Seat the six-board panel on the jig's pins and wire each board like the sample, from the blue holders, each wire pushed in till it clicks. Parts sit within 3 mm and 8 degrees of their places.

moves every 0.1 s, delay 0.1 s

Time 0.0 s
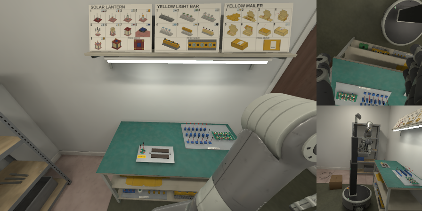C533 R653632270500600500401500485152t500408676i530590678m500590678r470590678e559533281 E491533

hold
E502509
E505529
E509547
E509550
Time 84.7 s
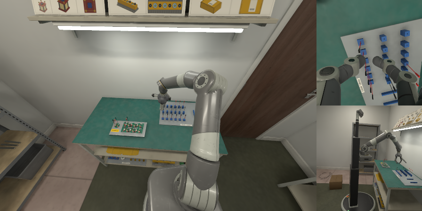C546 R521681421503599511527489596013t500480676i530625657m500517678r470625657e558564337 E493546

R543506527501482500500
R540507524500484500500
R528506518500486500500
R517505511501489499500
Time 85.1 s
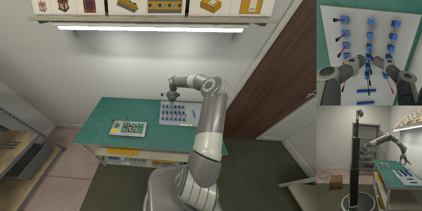C546 R537684431500599511502489599013t500480676i530625657m500517678r470625657e567572340 E493546

R508503505501494499500
hold
hold
hold
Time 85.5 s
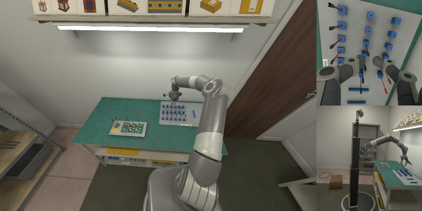C546 R540685433500599511496489599013t500480676i530625657m500517678r470625657e568573340 E493546

hold
R500503500
R499507500
R499511500500499500500
R500514500
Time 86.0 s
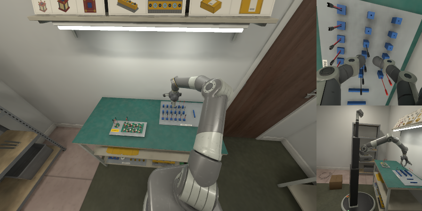C546 R539686433500599511496489599013t500480676i530625657m500517678r470625657e568574341 E493546

R500513500
R500510500t500504500m500496500
R500505500500501500500m500495500
R500502500500502500500t500504500m500495500
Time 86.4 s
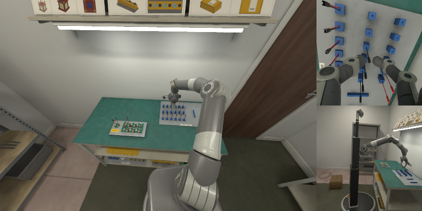C546 R539692433500599511495489599012t500481676i530625657m500517678r470625657e568577342 E493546

R500500500t500504500m500495500
Rt500504500m500495500
Rt500502500m500499500
Rt500503499i500498502m500494497r500498502
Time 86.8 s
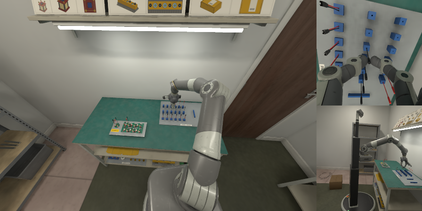C546 R539692433500599511497489599003t500485676i530625657m500511679r470625657e568577342 E493546

Rt500507497i500493506m500487494r500493506
R500499500t500511495i500493506m500482491r500493506
R500496500i500492506r500492506
R500491499t500511495i500492506m500483492r500492506
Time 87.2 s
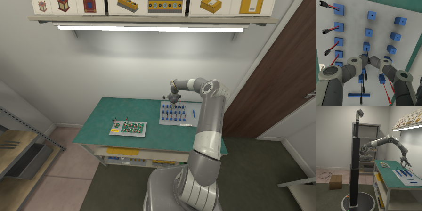C546 R539692433500599511497489599001t500486676i530620661m500510678r470620661e568577342 E493546

R500488499i500492506r500492506e503495496
R500487500i500492505r500492505
R501486500i500492505r500492505
R499484499500501500500i500492505r500492505
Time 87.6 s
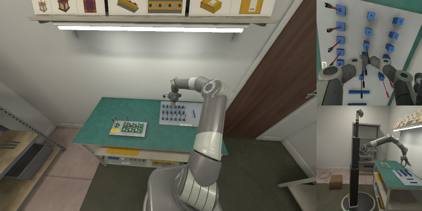C546 R539687433500599512497488599000t500486675i530609669m500510677r470609669e568574340 E493546

R495481497500506500500i500492505r500492505
R488479494500510500500i500492504r500492505
R475484486500514500500
R462492477500517500500
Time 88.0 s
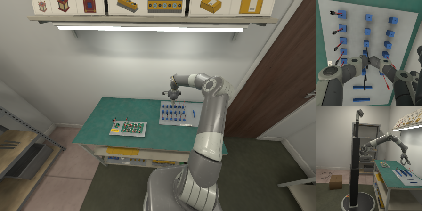C546 R537679431501599512505488599000t500486675i530600674m500510677r470601674e566569338 E493546

R456498474500517500500i500496501r500499500e478484496
R455500474499517500500e478487497
R456501474499517500500e475489497
R456501474500517500500r500498501e474490497
